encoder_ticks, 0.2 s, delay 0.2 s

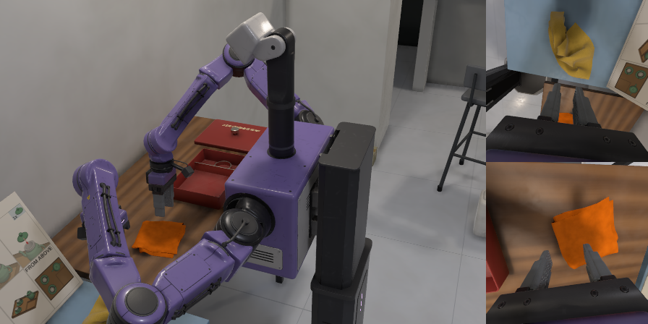R joints 130 20 48 111 -36 -57 70, 430 -32 853, -2 18 -98, -13 98 18, 56. L joints 118 82 85 130 -24 -132 9, 362 302 971, 0 0 -100, 100 1 0, 24. Torso joints 642. Base. Camera -323 1054 1803, 35 -77 -53, -92 -38 -5
3532,2279,2597,3307,1640,1394,2847,56,3388,2981,3013,3524,1774,544,2146,24,642,0,0,2048

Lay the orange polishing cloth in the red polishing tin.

3558,2197,2596,3275,1674,1339,2896,56,3388,2980,3013,3525,1774,545,2146,24,642,0,0,2048
